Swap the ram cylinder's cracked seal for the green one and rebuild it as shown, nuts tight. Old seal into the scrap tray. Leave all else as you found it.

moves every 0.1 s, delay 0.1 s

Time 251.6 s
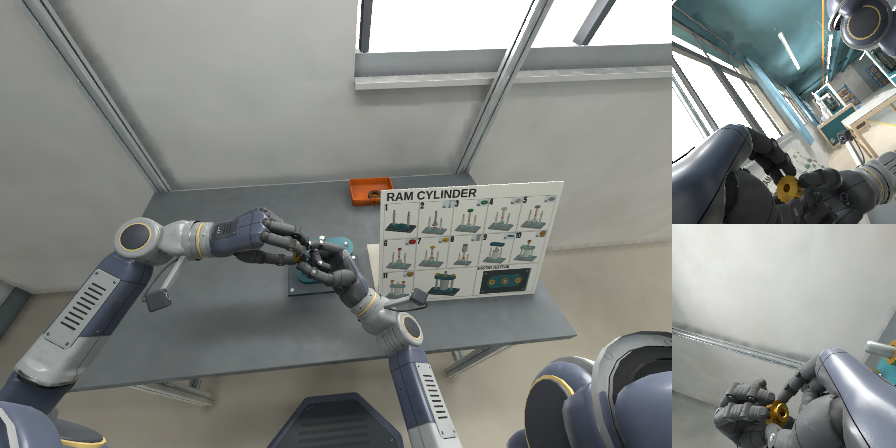C550 R487597313416447492491500600012t515528624i516567625m506544567r490542559l479540554e542625214 L483595313576564506436577494021t515471624i524435625m506435626r490460560l479460554e391607249 E495550

hold
R501500499t501503499 Ll500499498
Rt500501500i500499500 Lr499499498
Rt500499500i500501500
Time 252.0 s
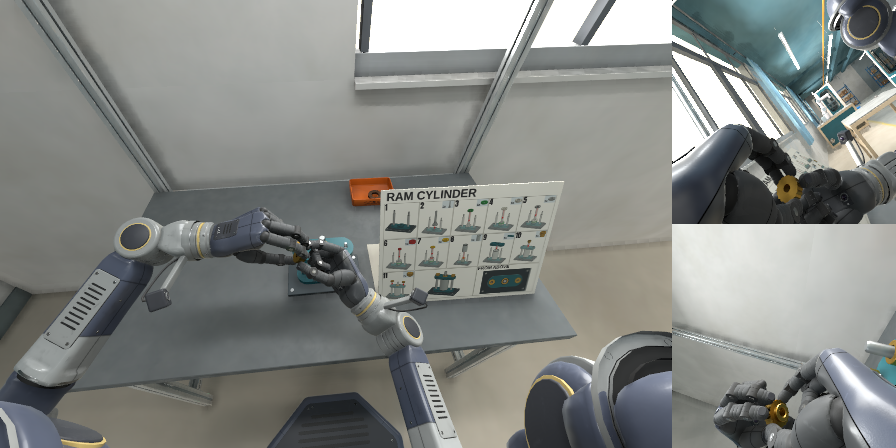C550 R487597313416447492491500600013t516528624i516567625m506544567r490542559l479540554e542625214 L483595313576564506436577494021t515471624i524435625m506436626r490459557l478459552e391607249 E495550

Rt499498500i500502500
Rt499497500i500503500 Lt500489497r500498499l500499499
Rt500496500i500504500
Rt500492500i500506500m500500503r500499503l500500502
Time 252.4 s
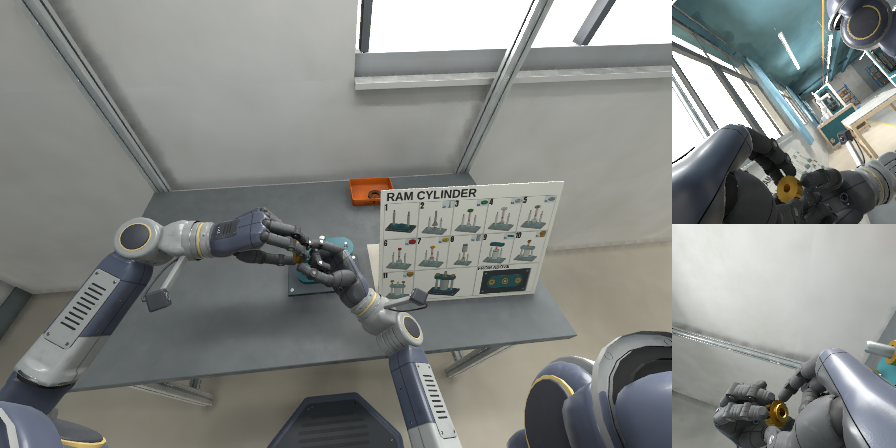C550 R487597313416447492491500600017t515525624i516570625m506544567r490542559l479540554e542625214 L483595313576564506436577494021t515471624i524435625m506436626r490457556l478458551e391607249 E495550

Ri500505500m500500505r500499505l500498503
Rm500500506
Rr500499503l500499502
R503501499r499500502l500500503
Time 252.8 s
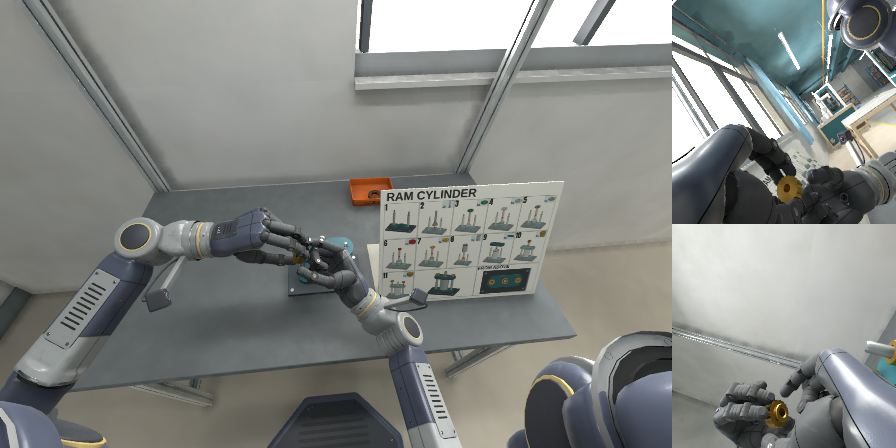C550 R487597313416447492491500600026t515518624i515575625m506544573r491541564l479538557e542625214 L483595313576564506436577494021t515471624i524435625m506436626r490457555l478458551e391607249 E495550

R510507500m500500501r499500502l500500502
R518513501501500499500i499501500
R525516500504498496500r500500501l500501501
R528516499508496491500
